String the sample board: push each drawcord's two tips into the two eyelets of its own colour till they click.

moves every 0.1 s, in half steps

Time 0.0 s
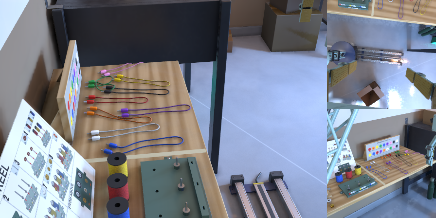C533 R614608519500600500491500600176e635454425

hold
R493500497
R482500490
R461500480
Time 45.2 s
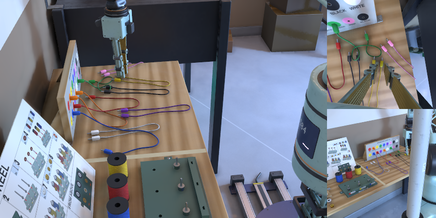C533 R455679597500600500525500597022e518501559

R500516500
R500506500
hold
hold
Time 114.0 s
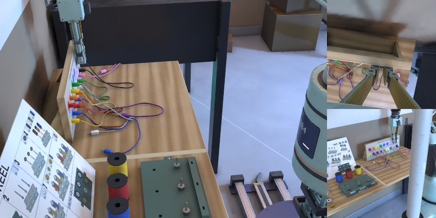C533 R420653578501600500488500599012e509502541

R494500499
R497498499501500502510
R497500499499500503507
hold
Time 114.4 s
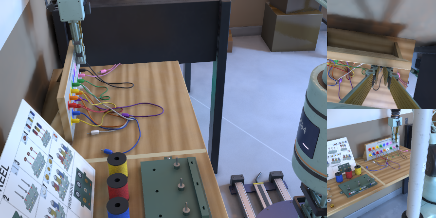C533 R420653578501600501488500599014e509501541

R500500500
R503498501500500500500
R508490502
R517480504
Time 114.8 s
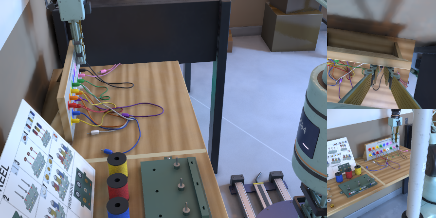C533 R420652578500600500488500599020e510500541

R534466512500498500503
R545462526500496500500
R541484545500484500500
R530516562499468498500
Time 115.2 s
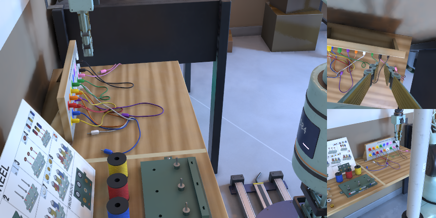C533 R428646583499600501483499599023e516493543

R524542575498460497500
R524546582499460498500
R522546583500462500500
R521550577503464501500
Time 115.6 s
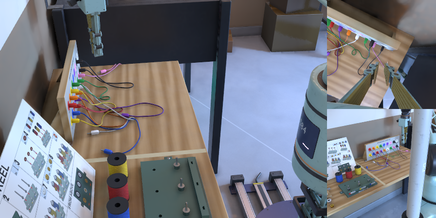C533 R432655599500600499456501590023e516501555

R517556563503472501500
R513562546503480501500
R507562526503490501500
R501550509
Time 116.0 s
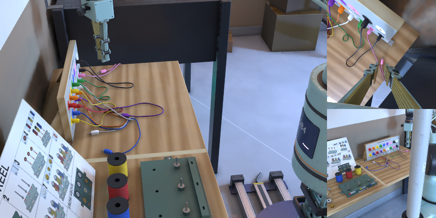C533 R435668610501600499442502581023e514510563

R499532498
R499518498
hold
hold
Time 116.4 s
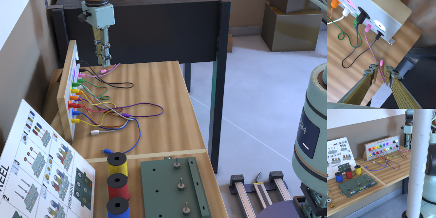C533 R435672610500600500442500582023e513512563

hold
hold
R499512498500502500500
R499524498500504500500
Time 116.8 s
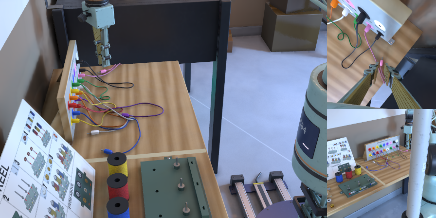C533 R435672610500600500442500582023e513513563

R499534498
R499532498500502500500
R499526498
R500516500
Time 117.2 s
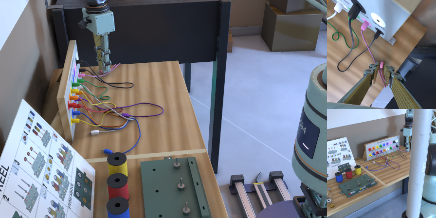C533 R435679609501600500444501583023e511517564

R500506500
hold
R500502500
R500502500500500500477
hold
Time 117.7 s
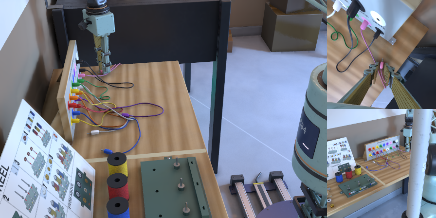C533 R435680609500600500444500583023e511517564

hold
hold
hold
hold
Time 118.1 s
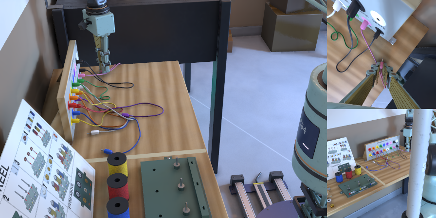C533 R435680609500600500444500583011e511517564

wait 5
R500488500
R500474500
R500446500
R500424500
